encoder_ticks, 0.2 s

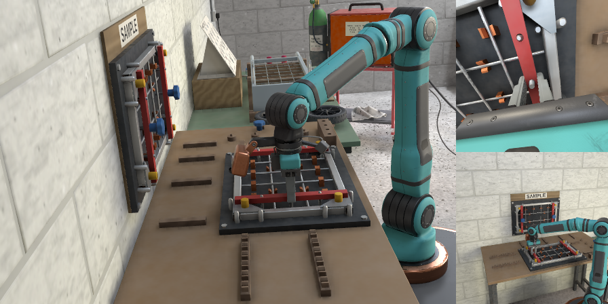R joints -48 -4 111 0 73 43, 428 408 52, 0 0 -100, -9 100 0, 22. Camera 380 1728 663, 14 -93 -34, -99 -12 -8
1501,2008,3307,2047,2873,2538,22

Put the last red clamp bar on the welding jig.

1501,2008,3307,2047,2874,2538,60
